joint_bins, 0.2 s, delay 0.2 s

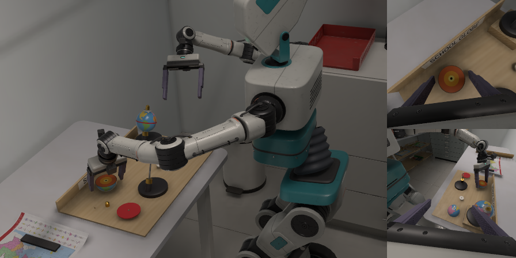R joints 69 35 -49 88 112 -90 132, 463 -50 975, -20 73 -65, 98 21 -7, 128. L joints 89 54 -102 76 -79 51 -19, 620 323 793, 36 -27 -89, -60 -80 0, 106. Torso joints 274. Base. Camera -430 1705 2018, 38 -77 -52, -92 -39 -8

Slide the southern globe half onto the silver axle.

128 128 128 128 128 128 128 255 128 128 128 128 128 128 128 137 128 128 128 128
